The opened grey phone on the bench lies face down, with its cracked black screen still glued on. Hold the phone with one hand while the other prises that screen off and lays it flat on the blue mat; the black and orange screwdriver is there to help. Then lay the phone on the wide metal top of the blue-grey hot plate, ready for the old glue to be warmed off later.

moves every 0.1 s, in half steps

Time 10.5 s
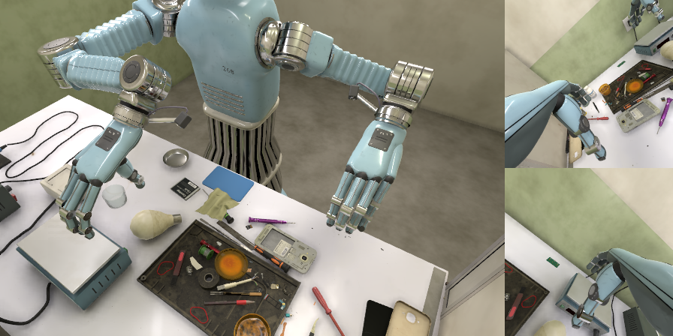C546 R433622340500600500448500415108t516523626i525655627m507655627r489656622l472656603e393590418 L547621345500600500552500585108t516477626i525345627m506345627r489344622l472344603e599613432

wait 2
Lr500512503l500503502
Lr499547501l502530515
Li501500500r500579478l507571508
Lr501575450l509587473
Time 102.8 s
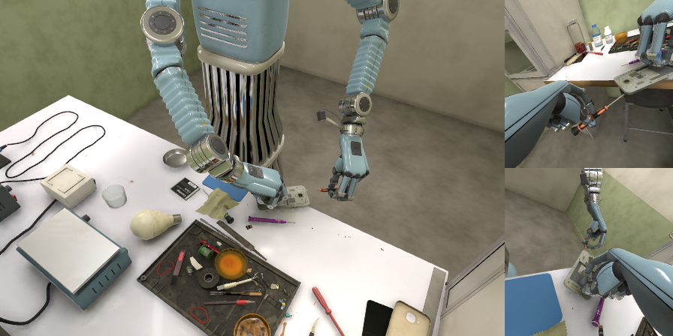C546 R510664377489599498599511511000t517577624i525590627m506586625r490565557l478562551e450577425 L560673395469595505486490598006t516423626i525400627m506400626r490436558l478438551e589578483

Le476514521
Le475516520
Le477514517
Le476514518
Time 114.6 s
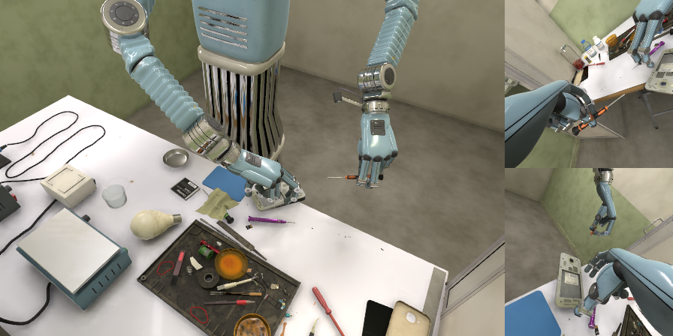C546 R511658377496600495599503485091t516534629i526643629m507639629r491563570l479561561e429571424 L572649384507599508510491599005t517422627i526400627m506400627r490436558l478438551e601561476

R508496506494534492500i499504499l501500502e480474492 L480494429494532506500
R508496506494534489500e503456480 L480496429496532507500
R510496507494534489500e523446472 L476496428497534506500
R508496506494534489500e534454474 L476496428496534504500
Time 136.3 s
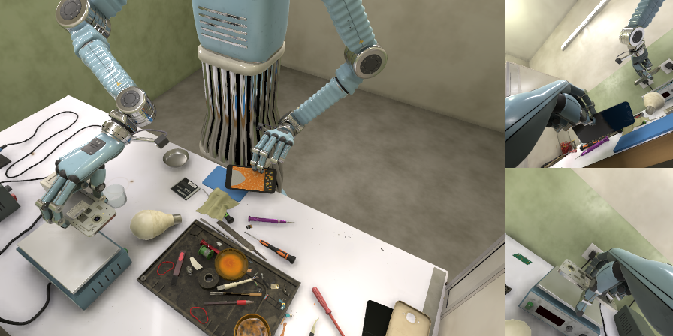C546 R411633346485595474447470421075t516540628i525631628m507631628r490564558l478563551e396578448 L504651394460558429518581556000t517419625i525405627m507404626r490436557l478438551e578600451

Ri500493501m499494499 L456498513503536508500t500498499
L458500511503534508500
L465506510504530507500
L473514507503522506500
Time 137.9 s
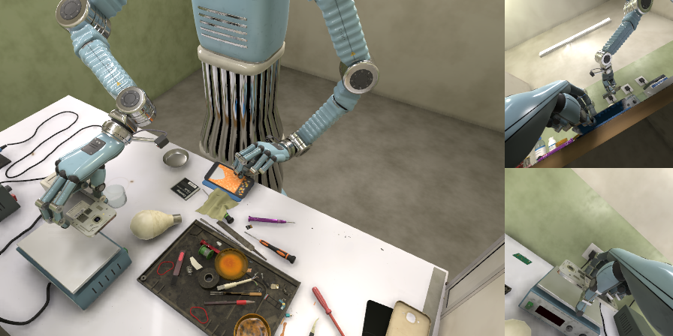C546 R411633346485595474447470421074t516540628i525631628m506631628r490564558l478563551e396578448 L493663400438557446537582544000t516420625i525405626m507404627r490436557l478438551e571605439

hold
L497502497
L496502496
L496502493
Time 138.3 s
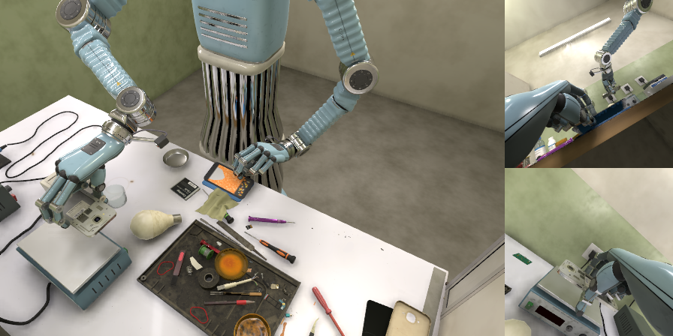C546 R411633346485595474447470421074t516540628i525631628m506631628r490564558l478563551e396578448 L492663400438557446537582544000t516421626i525405626m506404627r490436557l478438551e571605439

L496502493t500497499i500501500m500502500
L496500496t500499500m500501500
L497498497t500500501i500499500m500499500
L497496497t500502500i500497500m500497500
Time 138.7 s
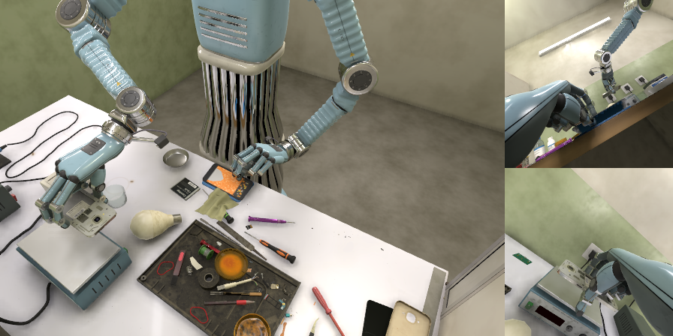C546 R411633346485595474447470421074t516540628i525631628m506631628r490564558l478563551e396578448 L492663399438557446537582544001t516421626i525405627m506403627r490436557l478438551e570605438

L497494497t500505500i500494500m500494500
L499494499t500510499i500488500m500489500r500501506l501501505
L499494499t500510501i500490501r500501505l501501504
Lt499512502r500501510l502501508
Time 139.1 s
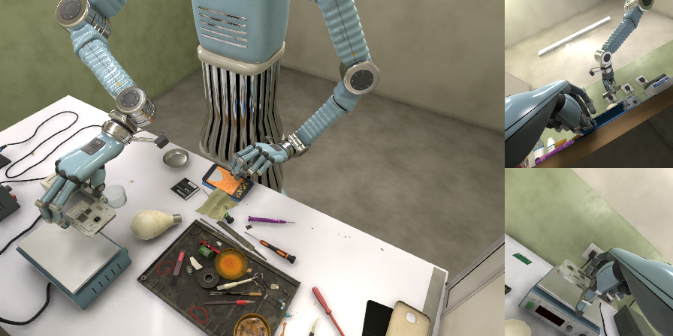C546 R411633346485595474447470421074t516540628i525631628m506631628r490564558l478563551e396578448 L491662398438557446537582544019t516429626i525394627m506393627r490437562l478439554e571605438

L499496499t500506500l501500504
L503500503t500507499r500499505l501499504e501502510
L507504510t501504499i500499500r500500503l501500502e501502513
L509504514t501499499r500500503l501500502
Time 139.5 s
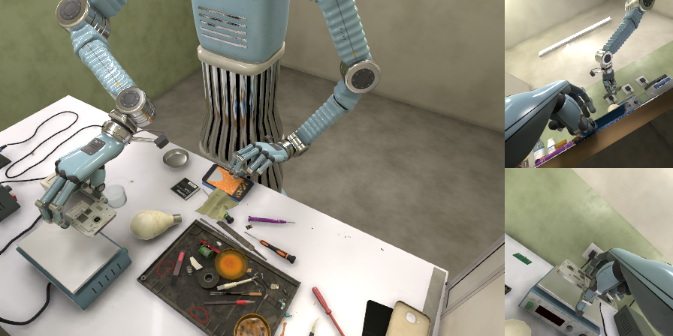C546 R411633346485595474447470421074t516540628i525631628m506631628r490564558l478563551e396578448 L491661398438557446537582544024t516433625i525392628m506392627r490437569l479439560e572604439

L509502514500500500500t501501499l501500502
L509502514t501499500r500500502l501500502
L509502514
L511502517t500501500
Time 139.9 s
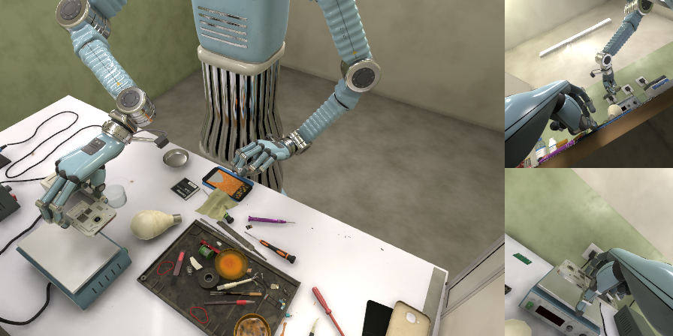C546 R411633346485595474447470421074t516540628i525631628m506631628r490564558l478563551e396578448 L493662401438557446537582544023t518431624i525391627m506392627r490437572l479439562e572604441

L514498517t500502500
L521484510t499501502
L531468503t499498503
L538458496t499496501
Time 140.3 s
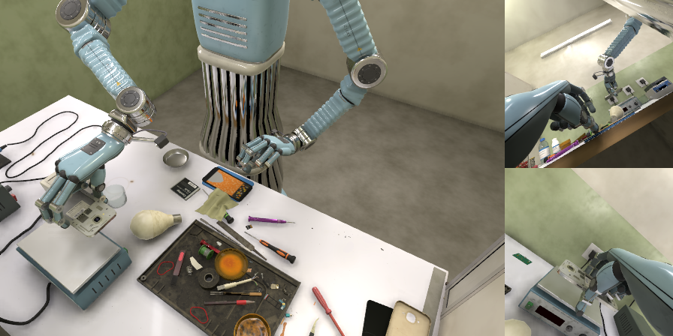C546 R411633346485595474447470421074t516540628i525631628m506631628r490564558l478563551e396578448 L498658404438557446537582544026t516434628i525391627m506392627r491437572l479439562e577601441

L540452494t500496499
L537452494t500499500
L534460494
L520478497
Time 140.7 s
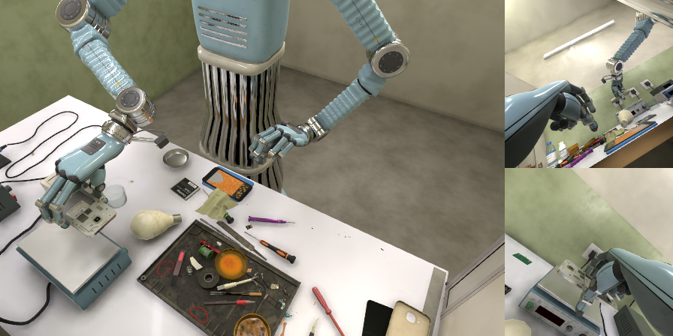C546 R411633346485595474447470421074t516540628i525631628m506631628r490564558l478563551e396578448 L506649402438558446538581544022t516430628i525391627m506392627r491437572l479439562e587592439

L507492499
hold
hold
R492516494
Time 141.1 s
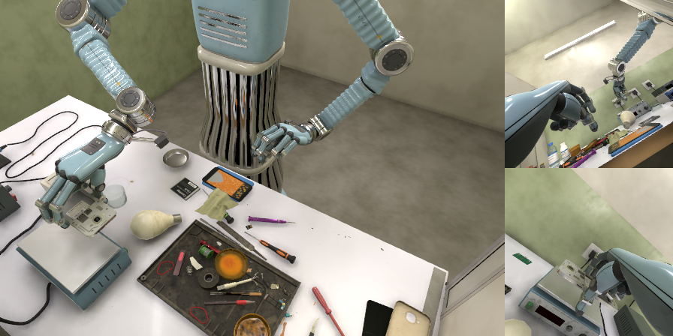C546 R411633346485595474447470421074t516540628i525631628m506631628r490564558l478563551e396578448 L507648402438557446537582544022t516431628i525391627m506392627r491437572l479439562e588591439

R484534487501500501500
R483542486 L497500500
R484540487
R489534492
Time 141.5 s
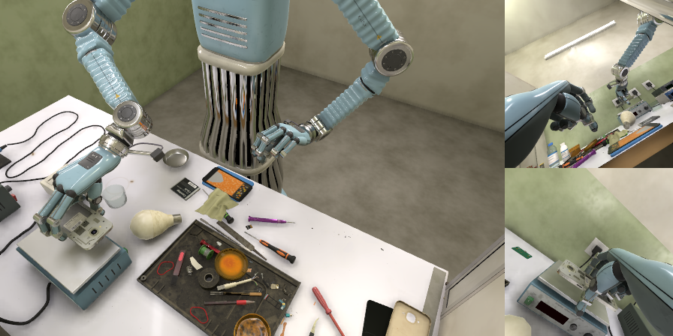C546 R408642343484595475448470420074t516540628i525631628m506631628r490564558l478563551e400581447 L507648402438557446537582544023t516431628i525391627m506392627r491437572l479439562e588591439

R494528497499500501500
R499524499e511506494
R500522500
hold
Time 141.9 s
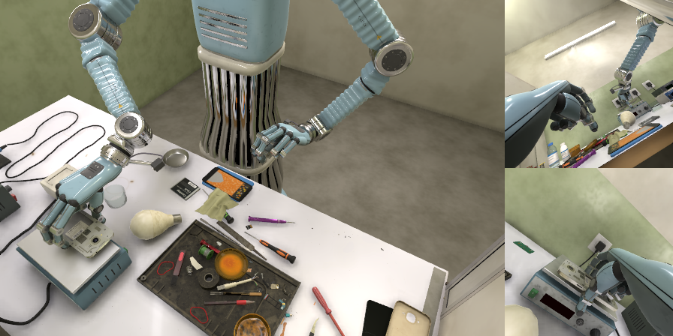C546 R407647343483595474448469421074t516540628i525631628m506631628r490564558l478563551e403583446 L507648402438557446537582544023t516431628i525391627m506392627r491437572l479439562e588591439

R501504501
hold
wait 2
R500502500
R500504500
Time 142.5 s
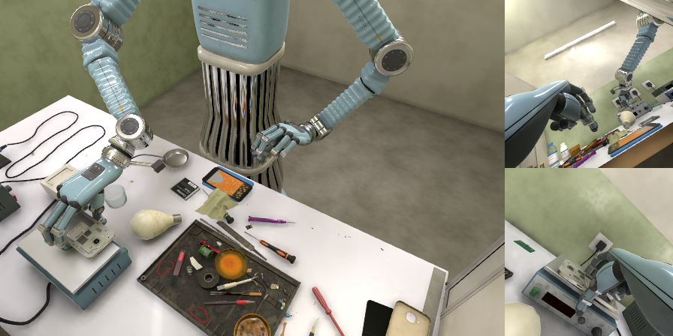C546 R407648343484595474448469420074t516540628i525631628m506631628r490564558l478563551e403584446 L507648402438557446537582544023t516431628i525391627m506392627r491437572l479439562e588591439

R500506500
R499506501
R499508501
R500508500
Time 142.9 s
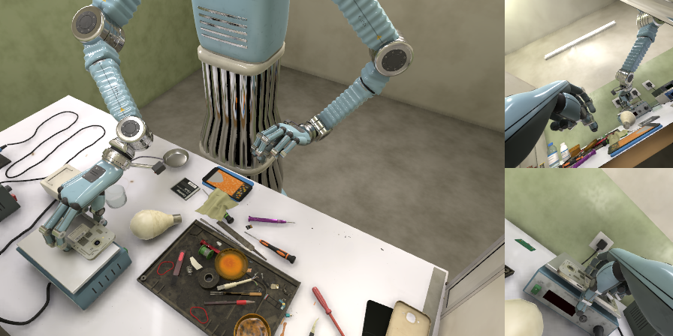C546 R407650343484595474448469421075t516540628i525631628m506631628r490564558l478563551e404584446 L507648402438557446537582544023t516431628i525391627m506392627r491437572l479439562e588591439

R500506500
R501510501
R501512501
R500500500
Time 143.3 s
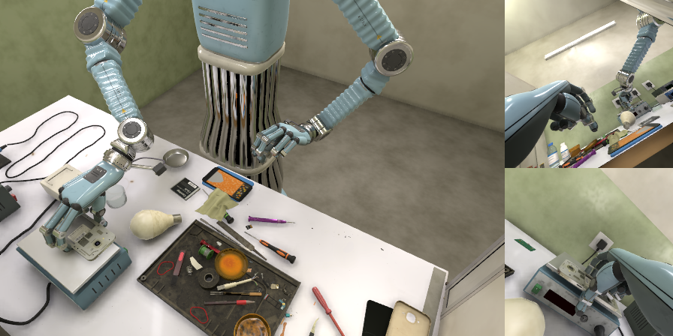C546 R407650343483595473448468421075t516540628i525631628m506632627r490564558l478563551e405585446 L507648402438557446537582544023t516431628i525391627m506392627r491437572l479439562e588591439

hold
hold
hold
R499500501
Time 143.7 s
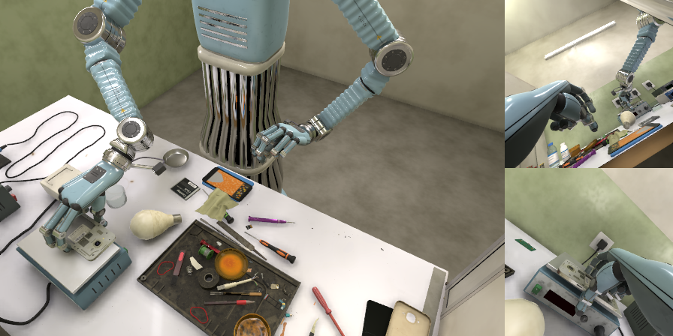C546 R407650343483595474448469421075t516540628i525631628m506632627r490564558l478563551e405585446 L507648402438557446537582544023t516431628i525391627m506392627r491437572l479439562e588591439

hold
Rt500504500i499496500m501496500
Rt500501500i500499500m500499500
Rt500499500i500502500m500502500
Rt500497500i500504500m499503500
Rt500494500i500509500m500509500r500500501l500500501
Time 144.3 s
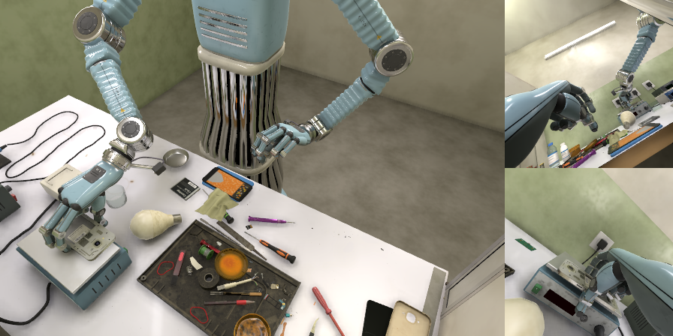C546 R407650343483595474448469420079t516538627i525634628m506634627r490564558l478563551e404585446 L507648402438557446537582544023t516431628i525391627m506392627r491437572l479439562e588591439

Rt500490501i500512500m500513500r500500504l501498504
Rt500492500i500509500m500510500r500499505l502497506
Rt500497500i500504499m500504499r500499509l501499505
Rt500502498r500500505l501500503
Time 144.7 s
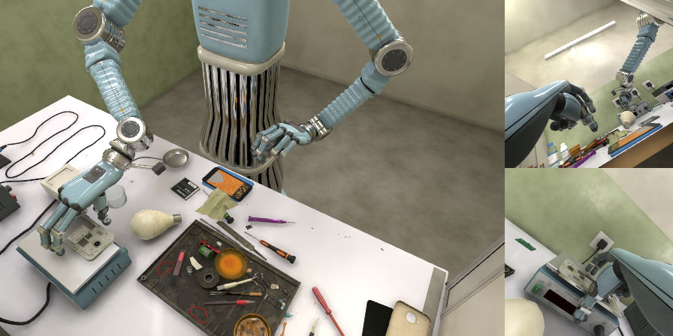C546 R407650343484595474448469420099t516530628i525645628m506646627r490563564l479560556e404585446 L507648402438557446537582544023t516431628i525391627m506392627r491437572l479439562e588591439

Rm500499500r500501505l501500502
Rr500500503l501500502
Rr500500503l501500502
Rr500500503l501500502
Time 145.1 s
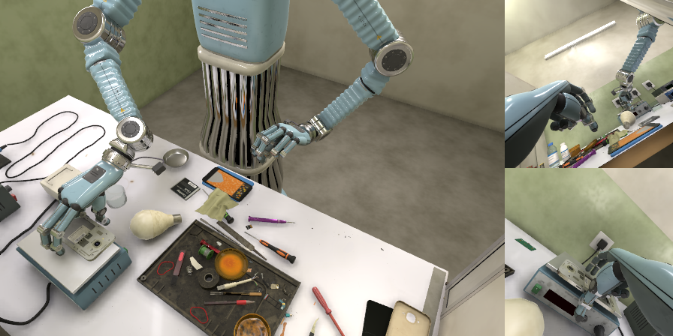C546 R407650343484595474448469420096t516533627i525645627m506645627r491563569l479561559e404585446 L507648402438557446537582544023t516431628i525391627m506392627r491437572l479439562e588591439

R499496499504500499500l501500502
R494484494514500491500r500500502l501500502
R491472489521500487500l501500502
R491472483520500489500
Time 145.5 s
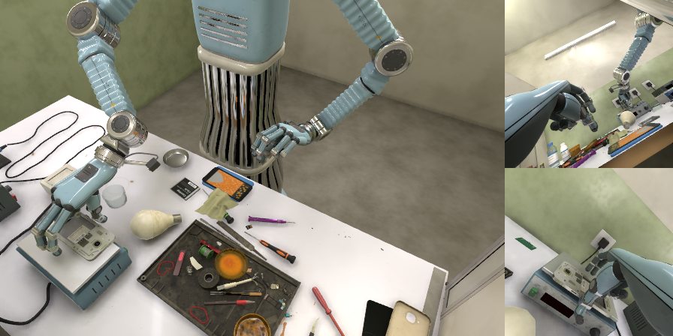C546 R406647342488598483446479418096t516533627i525645627m506645627r491563571l479560562e402580445 L507648402438557446537582544023t516431628i525391627m506392627r491437572l479439562e588591439

R490482482514500491500
R486490480
R486496480501500499500
R486498480
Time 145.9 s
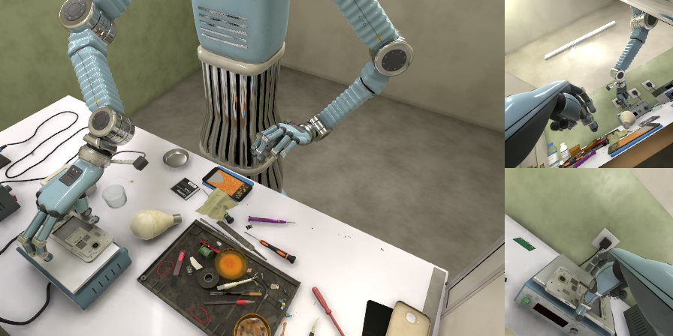C546 R404645338492599489446487417096t516533627i525645627m506645627r491563572l479560562e402577441 L507648402438557446537582544023t516431628i525391627m506392627r491437572l479439562e588591439

R487498479
R484500479
R487500482
R493498490
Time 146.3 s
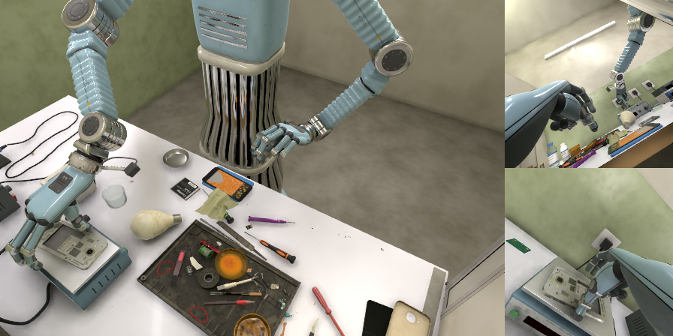C546 R401645333492599489446487417096t516533626i525645627m506645627r491563572l479560562e405576438 L507648402438557446537582544023t516431628i525391627m506392627r491437572l479439562e588591439

R497498497
hold
hold
R507490510
